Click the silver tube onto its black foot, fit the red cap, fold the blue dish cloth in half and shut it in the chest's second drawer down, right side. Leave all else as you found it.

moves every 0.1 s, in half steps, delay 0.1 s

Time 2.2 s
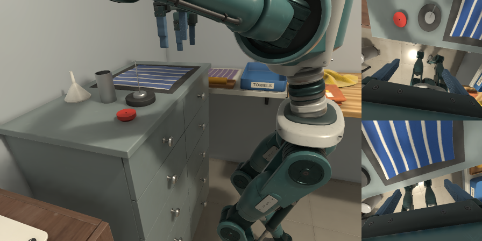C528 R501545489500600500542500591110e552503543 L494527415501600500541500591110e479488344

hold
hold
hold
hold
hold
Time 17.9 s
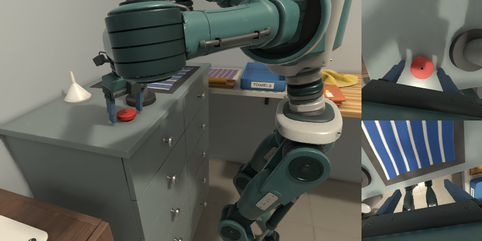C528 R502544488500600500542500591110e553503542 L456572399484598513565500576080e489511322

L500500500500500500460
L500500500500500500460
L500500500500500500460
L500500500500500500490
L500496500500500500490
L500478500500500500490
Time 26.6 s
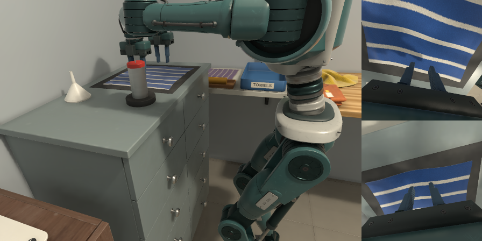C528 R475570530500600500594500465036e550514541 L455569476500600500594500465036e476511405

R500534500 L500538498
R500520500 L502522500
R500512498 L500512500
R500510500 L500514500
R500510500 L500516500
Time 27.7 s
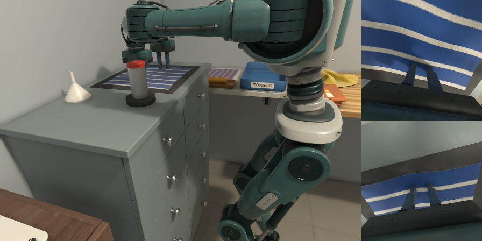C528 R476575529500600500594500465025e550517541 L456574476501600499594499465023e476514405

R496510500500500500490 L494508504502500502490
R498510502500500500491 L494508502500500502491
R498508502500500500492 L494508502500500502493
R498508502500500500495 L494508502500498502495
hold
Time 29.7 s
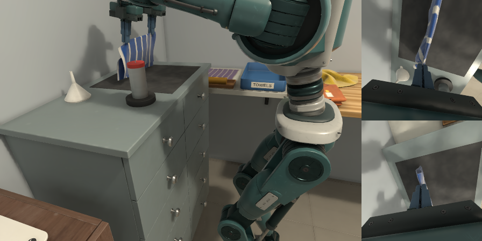C528 R466536533483598507592518466002e548499538 L448534479483598506592518465002e479493405

R546548483496500494500 L546550483498500492500
R548552481496500492500 L548552481498500492500
R552554481496500492500 L553554479496500492500
R557558479496500490500 L557558477496500492500e487522478
R561560479496500490500 L557560477496500490500e489520478
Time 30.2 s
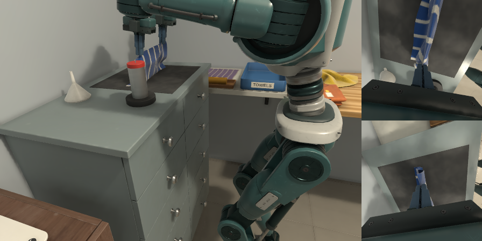C528 R479549528489599504593511465002e557505545 L462548474489599504593511465002e474499397

R559560477496500490500 L557558477496500490500
R559560477496500490500 L559558477496500490500
R559556479496500492500 L559558477496500490500
R561556479496500492500 L559558477496500490500
R559554479498500490500 L559554477496500492500
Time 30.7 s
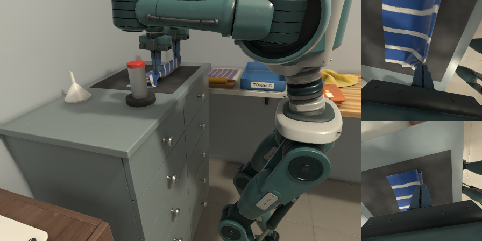C528 R495565522497600501594503465002e566512550 L477564468498600501594502465002e472506393

R548544481 L548544481498500494500e496518490
R538532485 L538532485e498508494
R530522491e520502506 L528522489
R520516492 L520512492
R510506496498500500500 L510506494
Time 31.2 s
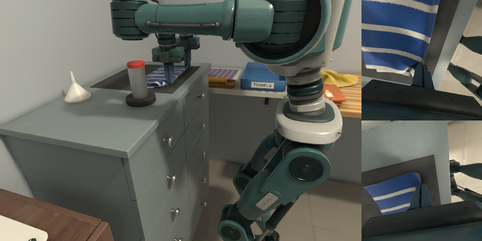C528 R504573519500600501594500465002e572514552 L487572464500600500594500465002e471509392

hold
hold
L500500500
R500500500500500500528 L500500500500500500528
hold
hold
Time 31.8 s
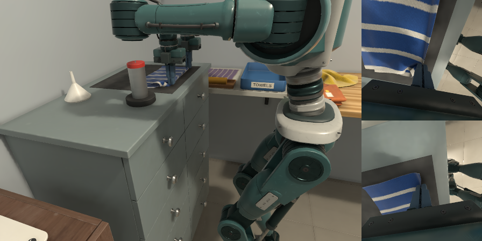C528 R505573519500600500594500465010e573514552 L487572464500600500594500465008e471509391

hold
hold
hold
R500498500 L500498500
R500488500 L500488500
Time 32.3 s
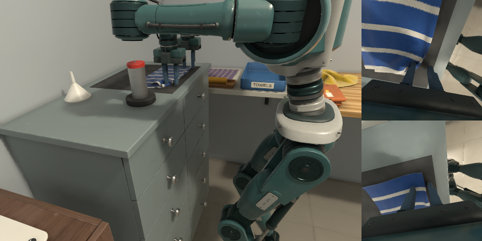C528 R505573519500600500594500465030e573514552 L487572464500600500594500465030e471509391

R500472500 L500472500
R500452500 L500452500
R500440500 L500440502
R500444500 L500442500
R500454500 L500454500
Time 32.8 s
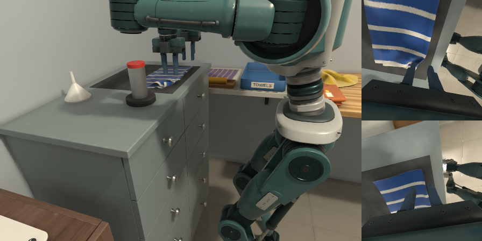C528 R505561518500600500594500465030e573510552 L487560464500600500594500465030e472504391

R500474502 L500474500
hold
R500500500
hold
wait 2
B496500500
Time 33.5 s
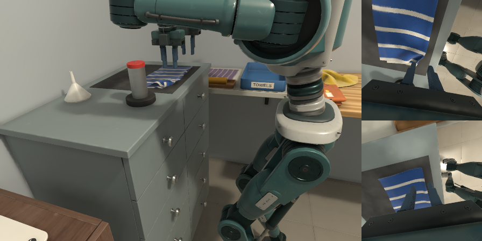C528 R505558519500600500594500465030e573509552 L487556464500600500594500465030e472502391

B484500500
B468499500
R506496498502500500500 B454498500
B446498500
B445498500
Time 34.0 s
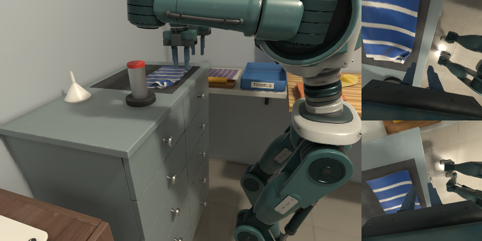C528 R522558512500600500594500465030e589509545 L504556457500600500594500465030e488502384

B450498500
B462498500
B477499500
hold
R494504502
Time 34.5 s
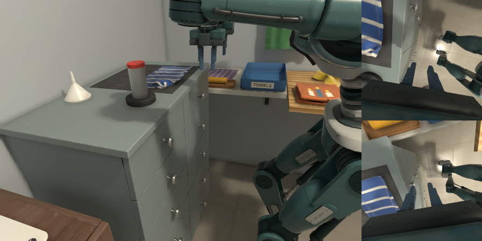C528 R538557505500600500594500465030e605509538 L520556450500600500594500465030e504502377

hold
hold
hold
L500500500
hold
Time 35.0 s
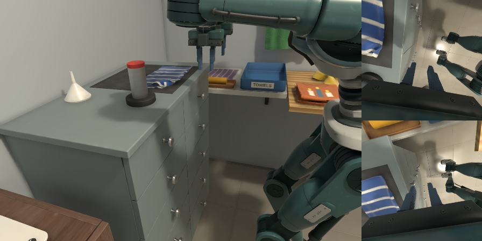C528 R537558505500600500594500465030e604509539 L519556451500600500594500465030e504502378

hold
hold
R504516496502490500530 L494500502
R506534490504480500500 L486502506
R508552486506472500500 L478504509
R510562484508466500500 L476504509
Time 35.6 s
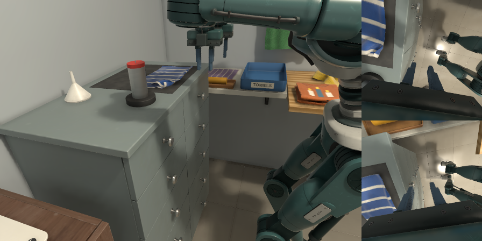C528 R538562504500600502597501474050e604511539 L517557452500600500594500465030e504503378

R512566482508462500500 L474502509
R512564480508462502500 L474502511
R512566480506464502500 L474504511
R510566482506464500500 L474504511
R508564482508464500500 L472502511
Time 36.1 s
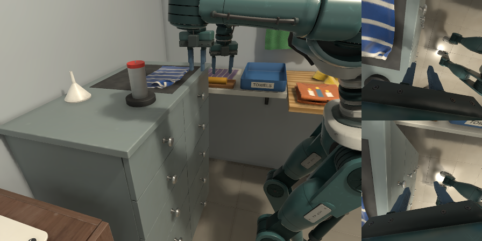C528 R541580499497600509600502508060e603518538 L510558454501600500594500465030e504504380

R508564482508462500500 L472502509
R504566484508462502500e486516494 L474502509
R500566486508464502500e484520492 L474504511500500502500
R496562490508464502500 L474504511
R492562490506464504500 L474502511
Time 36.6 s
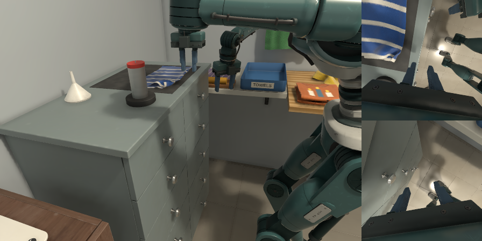C528 R542598495493599515591500542060e599524536 L503558457500600500594500465030e505505383

R486560492506464506500 L474502511
R484558492508464508500 L474502511
R480558494508464510500 L474504509
R476558495506464510500 L474502509
R474556495506464508500 L474502511
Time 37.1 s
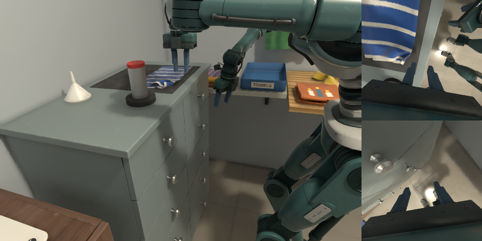C528 R538614493481597517571502570060e596531533 L496559460500600500594500465030e506506386

R476558497508464508500 L474502511
R474558497508464510500 L474504511
R474556495506464508500 L474502511
R478546495506470506500 L478502509
R482534498504478506500 L484502506
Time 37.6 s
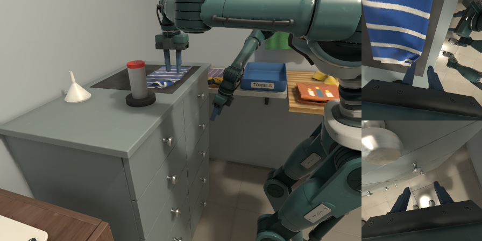C528 R531629492469594515544501590060e592538529 L489560463500600500594500465030e508507391

R490522498502486504500 L490502504
R494514500502492502500 L494500502
R496506500500496502500 L496500502
hold
R500500500500500500500
